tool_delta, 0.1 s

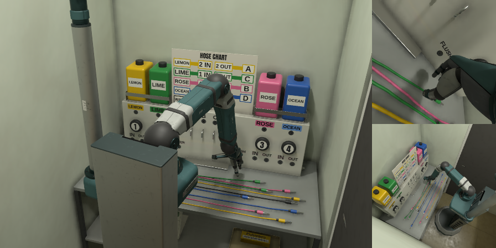R 274 1013 1501, 23 97 -4, 33 -4 94, 27, tips 15 18 125, 15 76 126, 6 44 74. Base. Camera 1072, 0 45 89, 100 -1 0

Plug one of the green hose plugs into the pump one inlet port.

R565496479498513505499t500499500i500500500m500500500 B500500500
